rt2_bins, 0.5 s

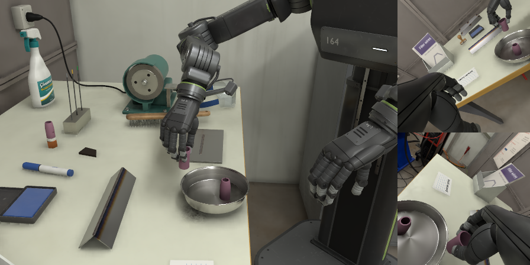R 535 -129 105, 0 0 -100, 92 40 0, 15, tips 13 24 104, 18 51 106, 3 52 105, -10 45 102, -23 47 92. L 488 192 161, 0 0 -100, -85 53 0, 49, tips 13 -8 105, 18 -70 105, 3 -70 105, -10 -71 102, -23 -73 92. Camera 955 409 479, -59 -69 -43, -76 65 1

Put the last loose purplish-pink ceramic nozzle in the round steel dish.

0 119 141 91 128 129 142 255 128 128 128 128 128 128 128 128 128 128 128 128 128 128 128 128 128 128 128 128 128 99 128 128 128 128 128 128 128 128 128 128 128 128 128 128 128
